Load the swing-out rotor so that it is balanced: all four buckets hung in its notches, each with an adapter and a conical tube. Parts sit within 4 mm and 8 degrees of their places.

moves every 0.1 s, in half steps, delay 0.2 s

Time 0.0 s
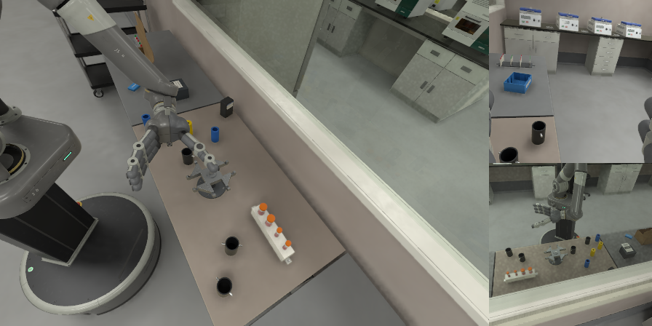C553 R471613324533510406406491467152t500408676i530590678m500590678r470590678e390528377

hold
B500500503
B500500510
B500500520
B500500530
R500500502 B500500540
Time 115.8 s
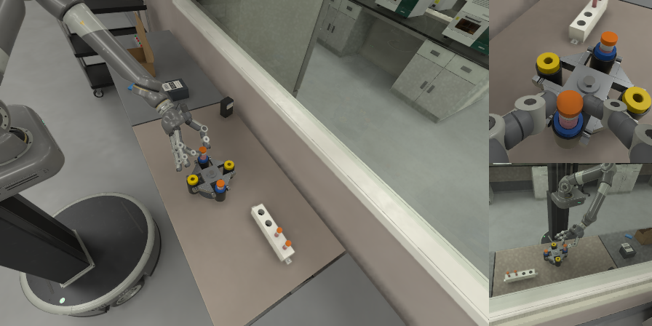C553 R477661383570555454445501417023t500475676i530595676m500521678r470605672e358554428

R498516500e501516508
R498508500e500508504
R500504500e500504502
Re500502500
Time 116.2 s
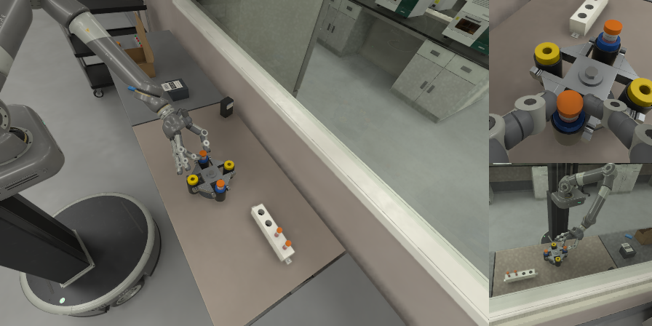C553 R476666383570555454445501417023t500475676i530595676m500521678r470605672e358560431

hold
hold
Rt500506498m500492498r500502498
R500498500t500502499m500497499r500501499
Rt500499500m500501500r500501500
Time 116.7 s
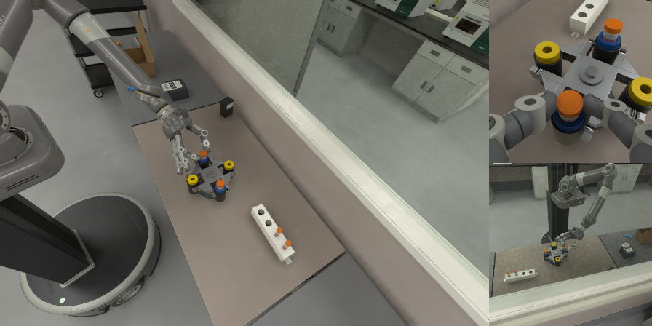C553 R476666383570555454445501417023t500475676i530595676m500521678r470605672e358560431

R500498500t500498500m500502500
R500496500t500496500m500503500r500503498
R500494498
R500486498t500498500i500505497m500502500r500504498
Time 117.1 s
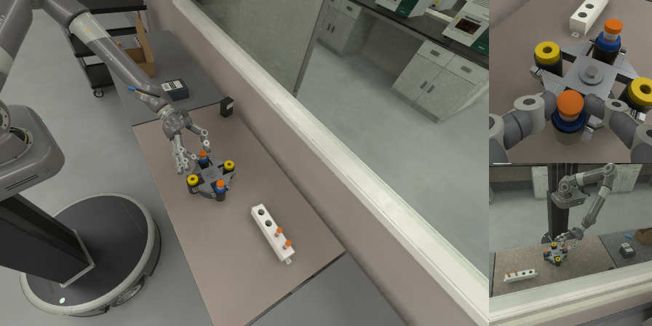C553 R476666383570555454445501417026t500474676i530595676m500523678r470603673e358560431

R504474496i500516491m500502500r500512492
R517464483i500520488
R535462464500502500500t500501500i500519488m500500499r500507495
R554470446i500515489m500499500r500510492
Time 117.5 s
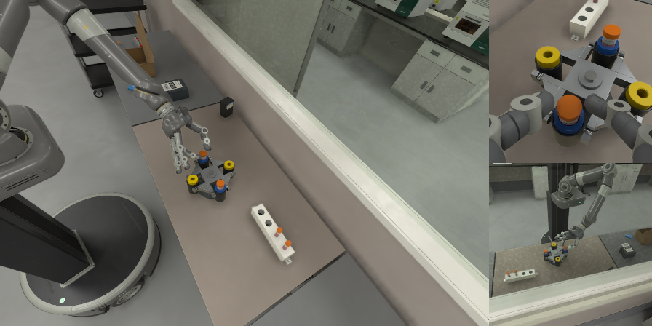C553 R477662383570555454445501417031t500471676i530600673m500525678r470609670e358557429

R567480431500504500500i500509493r500506495
R572490427500504500500t500501500i500507495r500506495
R574496425500504500500r500505496
R572500427
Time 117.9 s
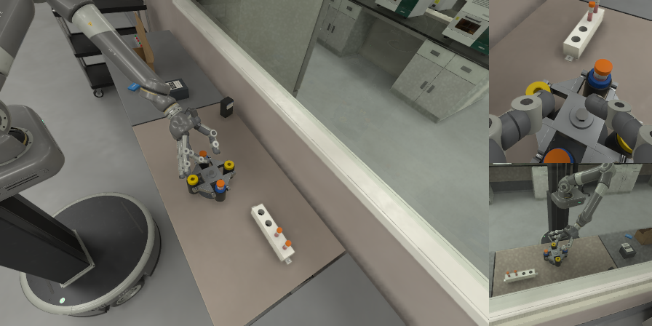C553 R488656372569555453443501418030t500472676i530621660m500525678r470620662e368554426

R572504427500502500500
R572506427500504500500r500503497
R574508425
R574510427500502498500r500503497
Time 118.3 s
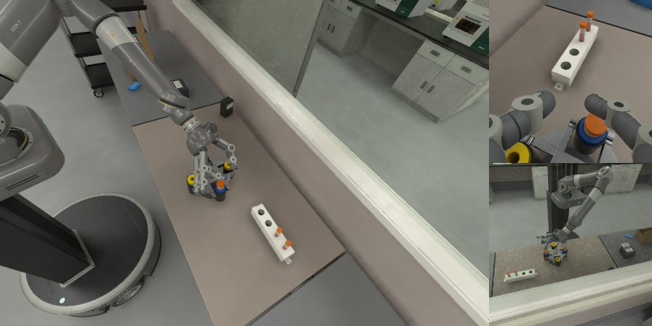C553 R504656355567555451441500419029t500472676i530625657m500525678r470622659e385560424

R571512429500502498500r500504496
R571514429500502500500r500504496
R574514427500504500500
R574514427r500504496
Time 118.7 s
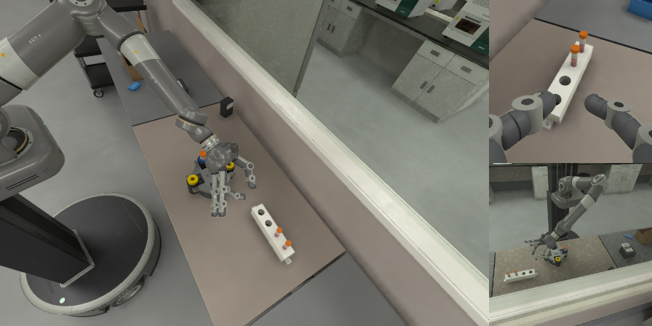C553 R521658339566555449439500421029t500472676i530624657m500525678r470622660e403568417

R573516429500502500500e572516427
R571518431500502500500e570510415
R571518431500502500500e565508407
R563516438500502498500e552512416
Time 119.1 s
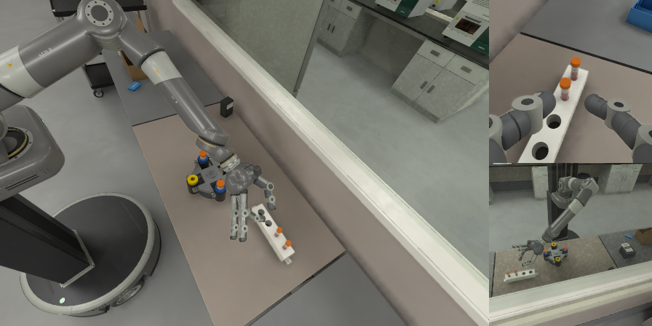C553 R537661322564555447436500423029t500472676i530624657m500525678r470622660e421569401

R550514452500502498500e539514431
R536512469e528514450
R526510480502500500500e518514467
R513504491e509510487
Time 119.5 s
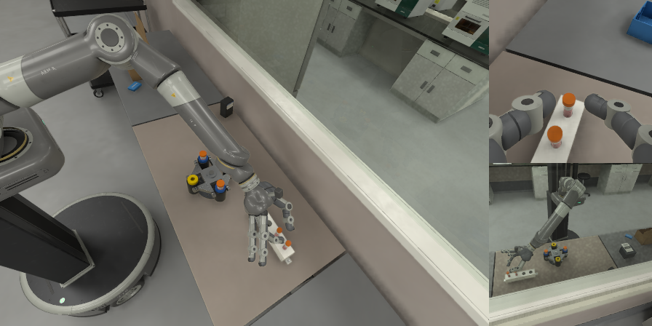C553 R551665308563554445434499424029t500472676i530624657m500525678r470622660e433571381

Re502502498
R500500502
hold
hold
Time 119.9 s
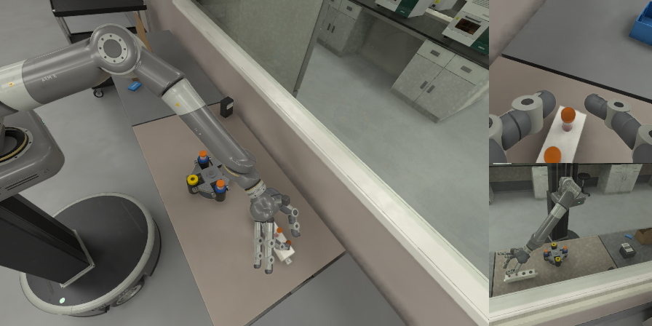C553 R554666305563555445434500425029t500472676i530624657m500525678r470622660e436572377

hold
hold
R500500502
hold
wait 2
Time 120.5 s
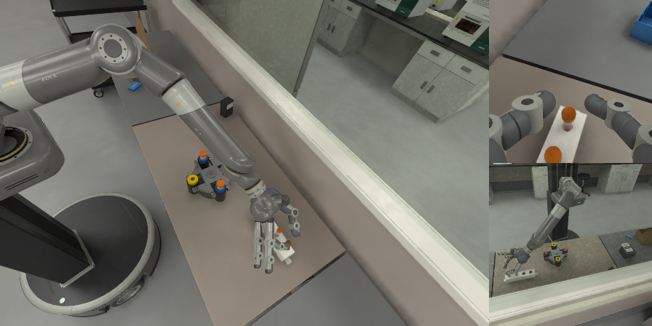C553 R554666306563555445434500424029t500472676i530624657m500525678r470622660e436573377

R500514500498500500500
R500528498r500503497
R500534498t500503499i500499501m500495498r500502498
R500530498t500503500i500500499m500497500r500503497
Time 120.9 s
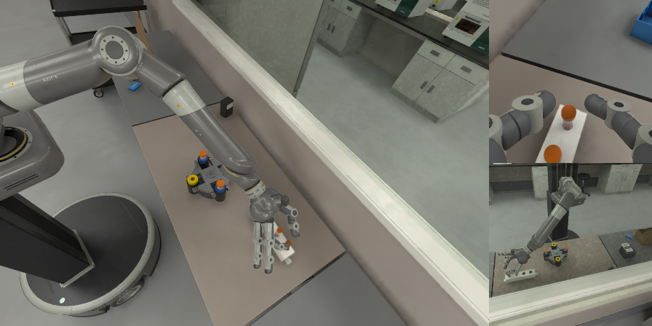C553 R554669306563555445434499424029t500472676i530624657m500525678r470622660e436574378

R500520500500500498500t500505500m500496500
R500512500m500497501
R500506500t500504500m500496500
Rt500505500m500495500
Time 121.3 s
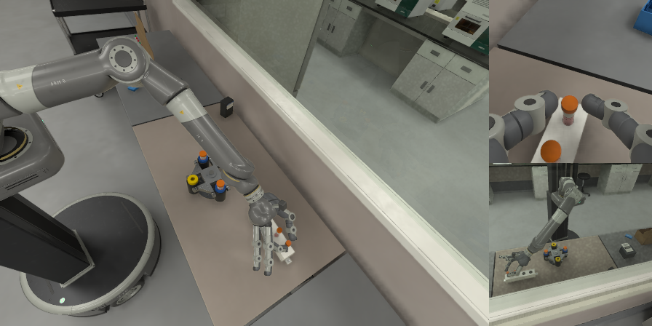C553 R554674305563554445434500424023t500476676i530621660m500521678r470621660e437581380

Rm500495500
Rt500504500m500495500
Rt500501499i500505496m500497498r500503497
Rt500504498i500502498m500493496r500501499
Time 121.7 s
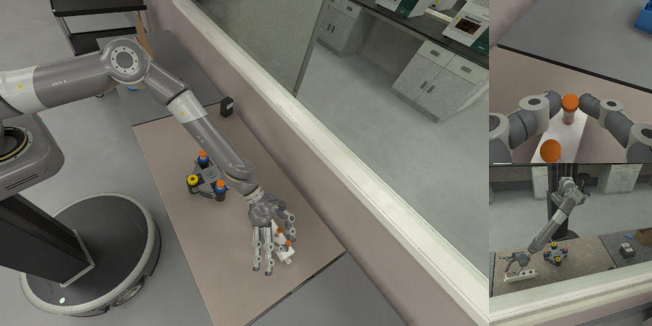C553 R554675305563554445434500424015t500479676i530619662m500518678r470621660e437582380

R500498500t500507497i500497502m500489495r500497503
R498484500i500493506r500494505
R498466500i500493505r500492506
R498446502i500496503r500492506
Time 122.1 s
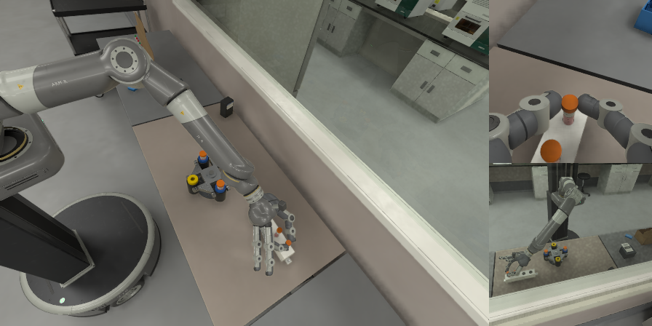C553 R554674305563554445434500424013t500480675i530616665m500516677r470618663e437582380

R496430502i500496502r500494504
R481416509i500495503r500496503
R465410515500498500500
R448418528500496500500i500494504r500497502
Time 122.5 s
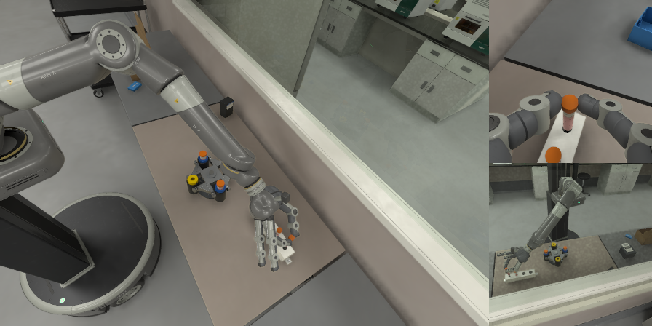C553 R553661306564554445435500424013t500480675i530609669m500516677r470610669e435571378

R435432537500494502500i500494504r500499501
R426446549500494502500
R420460556498496500500i500499500
R419476564498494500500
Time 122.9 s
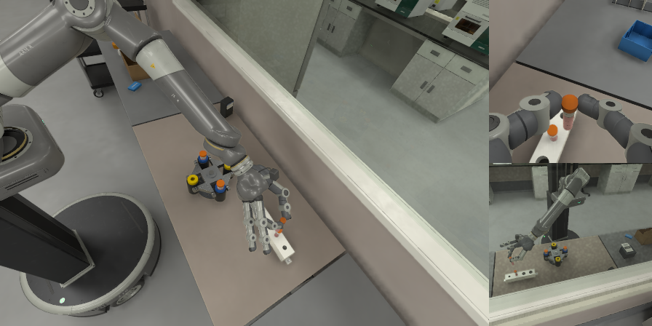C553 R541644313566554448438500422013t500480675i530603673m500516677r470608670e423555386

R423484571500494500500
R428490573500494500500i500497501e418508578
R434498577500494500500e419502562
R440506586498494500500i500495502m500491497e422502552
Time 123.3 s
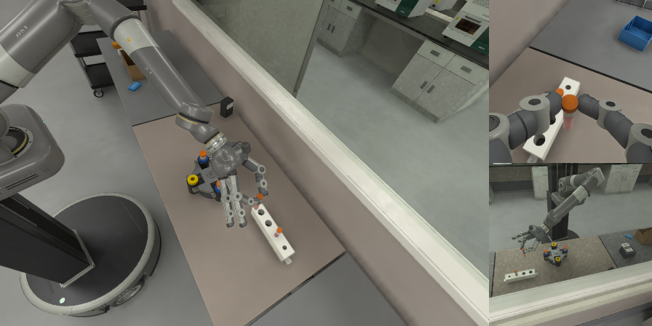C553 R524638328568554451442500419013t500480675i530603673m500516677r470606671e405556409

R445510590498494500500i500495502
R453514591500494500500
R461518593500494500500
R469522598500492502500
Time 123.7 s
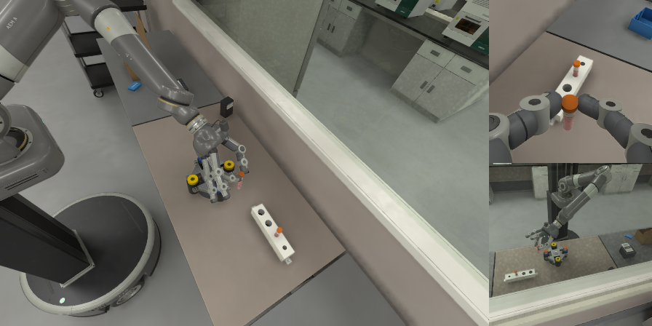C553 R510640347571554455446500416013t500480675i530597675m500516677r470606671e387557421

R473526594500494502500
R482526583500494500500
R489524567
R492520548500496500500
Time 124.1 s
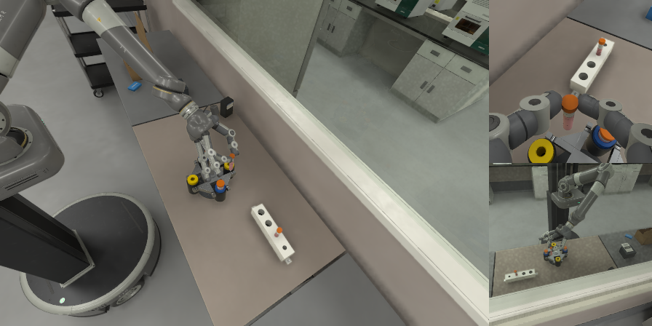C553 R503645368573554458451500413013t500480675i530596676m500516677r470606671e376553423

R498516528
R499510514
hold
hold
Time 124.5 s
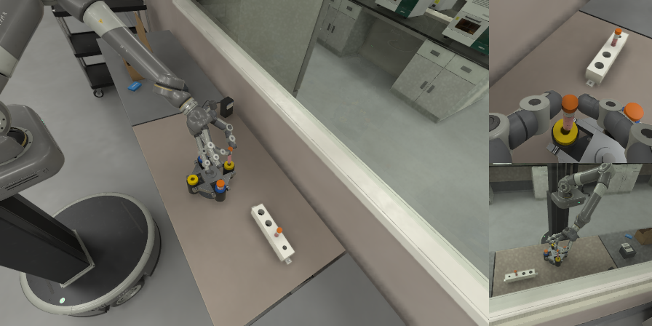C553 R502649377574554460453500412013t500480675i530595676m500516677r470606671e373554425

hold
hold
hold
R500500498
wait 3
R500506500498500498500
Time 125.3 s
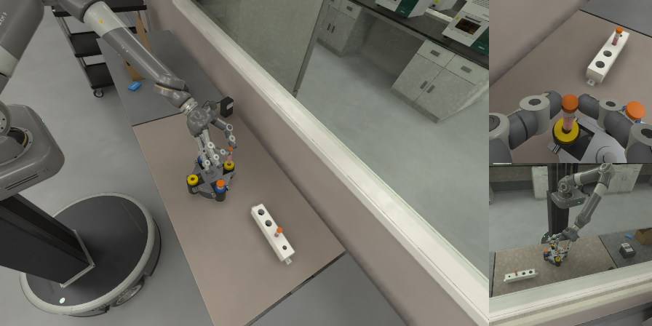C553 R502649377574554460453500412013t500480675i530595676m500516677r470606671e373554425

R502512500498500496500
R502518500498500496500
R500526500
R500532500
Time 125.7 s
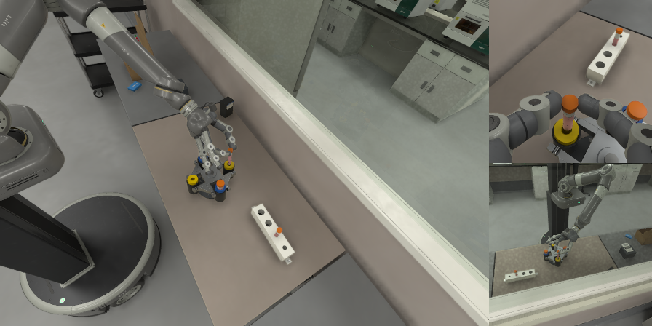C553 R502651377575552459453500412013t500480675i530595676m500516677r470606671e372558428

R500534500
R500536500
R500536500
R500530500
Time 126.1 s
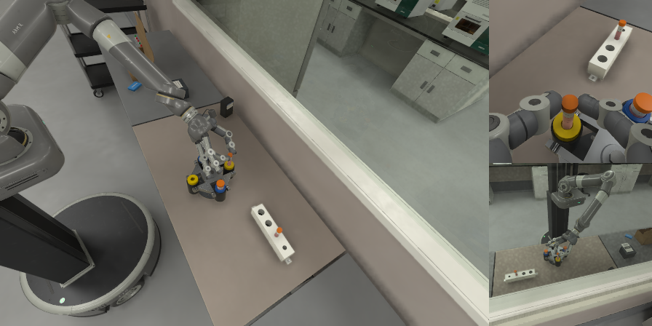C553 R502658377575552459452500412013t500480675i530595676m500516677r470606671e371569433

R500522500
R500516500
R500510500
R500504500
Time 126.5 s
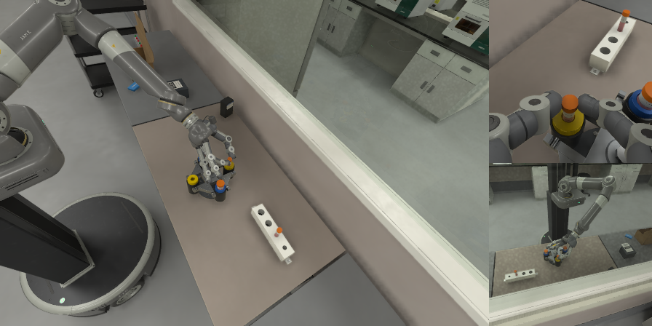C553 R502664377575551459453500412013t500480675i530595676m500516677r470606671e371577436

hold
hold
Rt500504499m500496499r500501499
Rt500499500m500499500r500501500
R498498500t500498500m500501500
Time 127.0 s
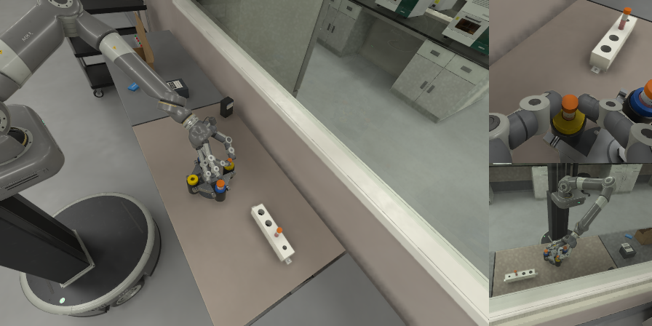C553 R502665377575552459453500412013t500480675i530595676m500516677r470606671e371579436

R500496500t500497500m500502500r500501499
R500496500
R500496500r500499501
R500486500i500511494m500502500r500507496
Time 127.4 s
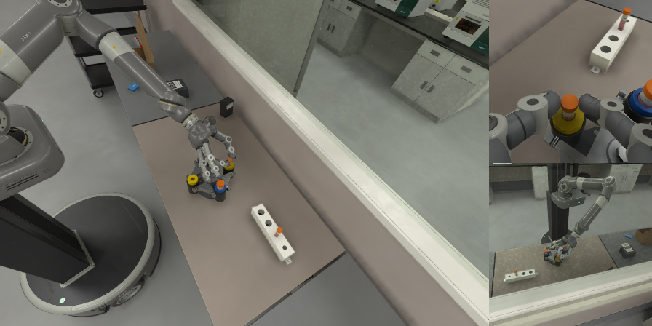C553 R502664377575552459453500412018t500478676i530595676m500518678r470606671e371578436

R502472500t500496500i500517491m500505500r500513491
R506452496i500517490m500506500r500509494
R515436493t500496500i500516489r500512490
R533426484i500513490r500509492
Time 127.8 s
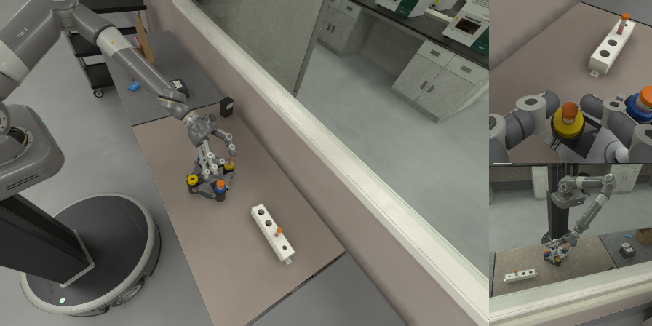C553 R502660377575552459453500412023t500475676i530607670m500521678r470613667e371574435

R554426474502500500500i500510492r500508493e549416439
R571442461i500506495e565440441
R582460452i500503497e574466443
R584482444500500502500e578492454
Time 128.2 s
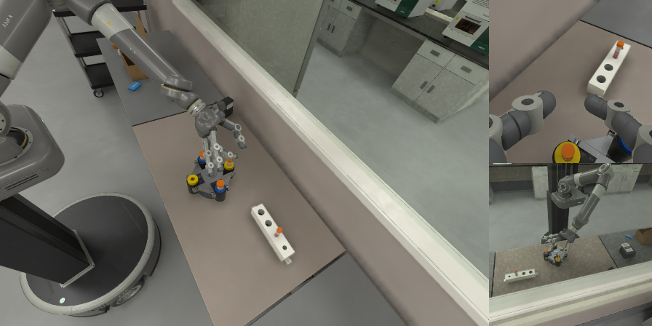C553 R512644373575552460453500412029t500473676i530622659m500525678r470623658e378556424

R579496436i500501499e577510460
R573508429502500500500e572528471
R566518423i500501500e568544479
R556526420502498500500
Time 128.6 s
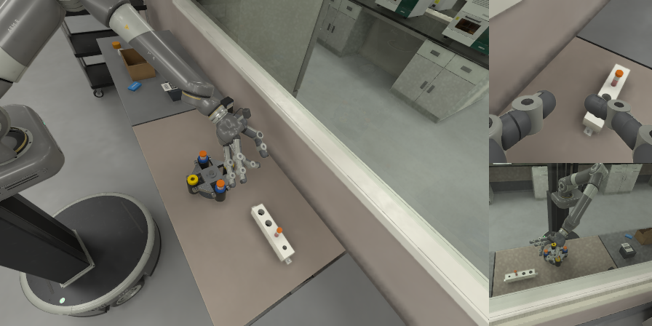C553 R530641359574553459452499412029t500472676i530624657m500525678r470624657e396551412

R546534415
R539540413
R531544412
R522550413500500502500e551586486
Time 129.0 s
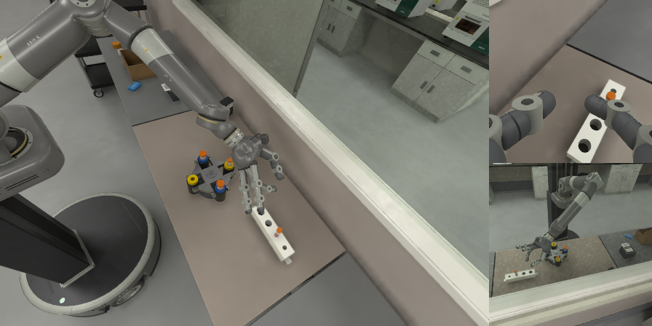C553 R542647341574554460452500412029t500472676i530625657m500525678r470624657e410562408

R516554417e548578477
R509552430e537576483
R504548450500498500500
R500540470
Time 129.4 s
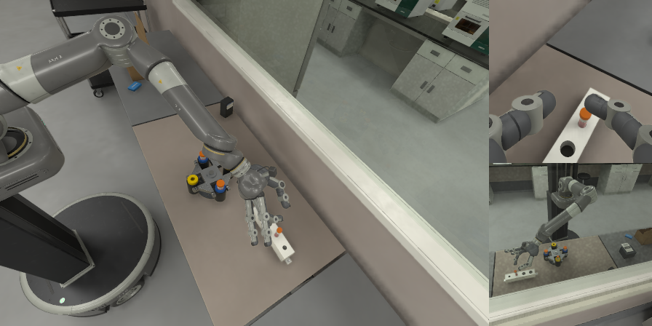C553 R547658322573555460452500412029t500472676i530625657m500525678r470624657e422581405

R501532484
R500518494
hold
hold
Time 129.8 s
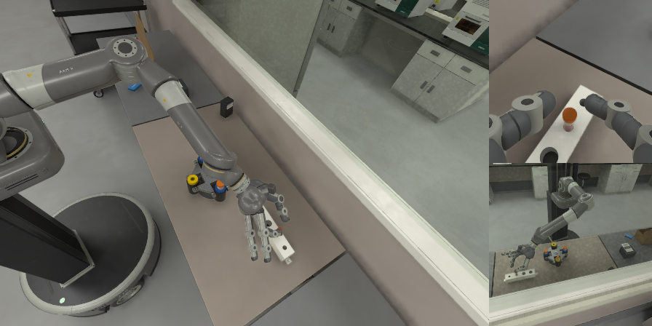C553 R547666316574555460453500412029t500472676i530625657m500525678r470624657e426592403

hold
R500514500
R500530498t500502500m500498500
R500536498i500499501m500496499r500499501
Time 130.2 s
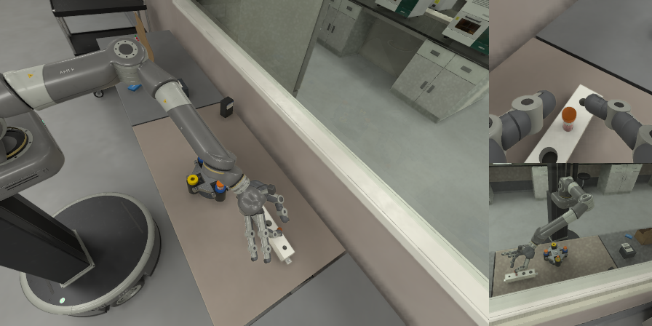C553 R547666316574554460453500412029t500472676i530625657m500525678r470624657e426593403

R500530500t500503500i500499500m500498500r500501499
R500520500t500504500m500496500
R500512500t500504500i500501499m500497501r500501499
R500506500t500504500m500496500
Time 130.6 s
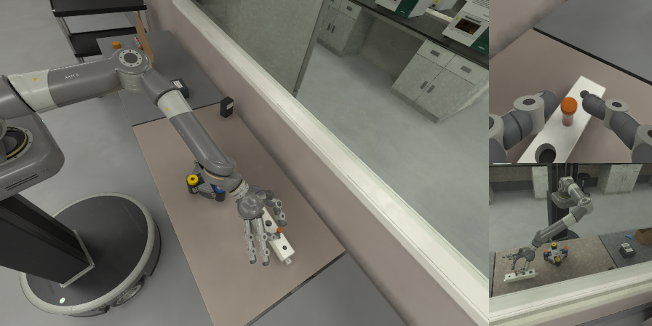C553 R547674315574555460453500412025t500475676i530623659m500522677r470624657e427600403

Rt500504500m500496500
Rt500504500m500495500
Rt500504500
R500500500t500501499i500502498m500498499
